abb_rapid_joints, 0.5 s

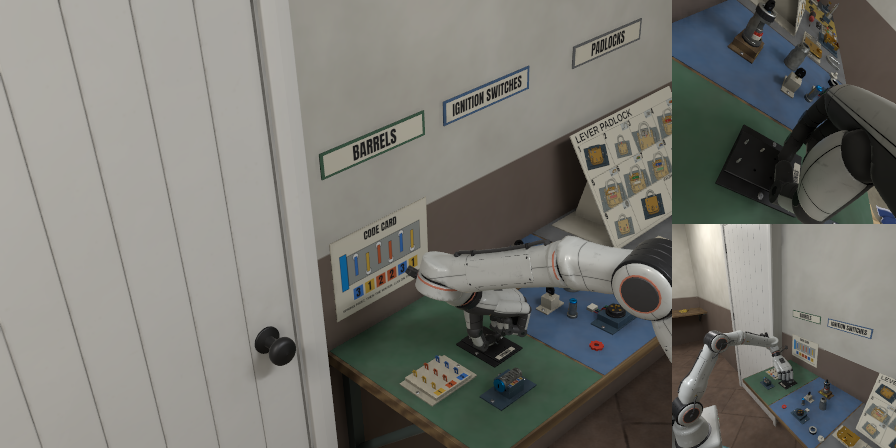R joints -22 28 87 -70 97 87, 646 71 16, 0 -9 -100, 13 -99 9, 0, tips 24 57 155, 26 76 157, 9 63 91, -15 60 81, -31 59 74. Torso joints 338. Base. Camera -526 939 1144, 79 -36 -49, -45 -89 -8
MoveAbsJ [-22.0,27.9,86.8,-70.4,97.4,86.9], vmax, fine, tool0;
g_MoveTo 0.0;
Set_thumb [24.3,57.2,154.5];
Set_index [26.5,75.7,156.9];
Set_middle [9.3,62.9,91.1];
Set_ring [-14.5,59.6,81.2];
Set_little [-31.2,58.9,73.8];
Set_torso [337.8];
Set_base [0.0,0.0,0.0];

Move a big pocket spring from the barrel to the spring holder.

MoveAbsJ [-22.1,28.0,87.7,-70.1,96.3,88.2], vmax, fine, tool0;
Set_thumb [24.6,60.8,152.8];
Set_index [27.2,71.6,154.4];
Set_middle [9.2,62.8,91.3];
Set_ring [-14.5,59.2,81.4];
Set_little [-30.7,58.8,73.7];
Set_base [0.1,-0.1,0.0];
